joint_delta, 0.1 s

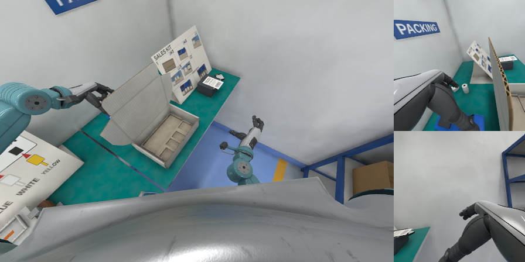R joints -22 5 -20 117 97 53 -49, 400 -243 153, 86 -1 -50, 25 -87 43, 96, tips 15 -12 123, 21 106 124, 4 106 125. L joints 28 62 -26 108 63 -50 36, 506 295 242, 10 -41 -91, -99 1 -11, 65, tips 15 8 124, 15 -101 125, 6 -43 74. Torso joints 402. Base. Head -6 59. Camera 106 -7 642, 51 -5 -86, -10 -99 0

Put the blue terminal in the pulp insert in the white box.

R501500500498500500501500 L510495488468522511435501t500500500i500500500m500499501 B500500500
